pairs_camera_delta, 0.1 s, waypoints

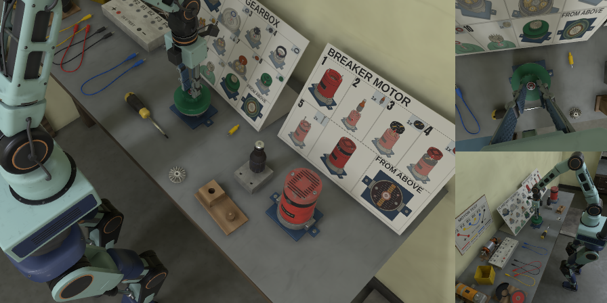R -104 -182 1196, 0 55 83, 73 57 -38, 28. Base. Camera 1005, 0 -55 -84

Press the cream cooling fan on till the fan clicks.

position x=-1 y=-11 z=-24 rotation rx=-0.1 ry=+0.5 rz=+0.4 | base forward=+0 left=+0 turn_left=+0.0
